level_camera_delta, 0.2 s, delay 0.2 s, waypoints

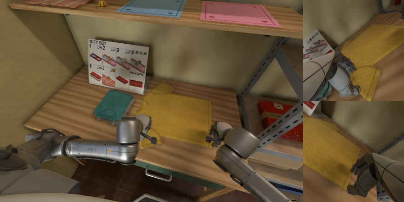R 292 607 293, 0 100 0, 27 0 96, 39, tips 14 23 134, 25 78 136, 6 79 135, -11 79 131. L -30 600 323, 0 100 0, -28 -1 -96, 45, tips 13 -19 134, 25 -81 135, 6 -80 135, -11 -81 131. Base. Head 16 49. Camera 671, 0 75 66, 100 0 0

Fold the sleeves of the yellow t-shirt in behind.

R498513505501500499494t500501500i500497500m500497500r500498500 L501516492500500500492t500494500i500505500m500503499r500501500 B500500500 E503500
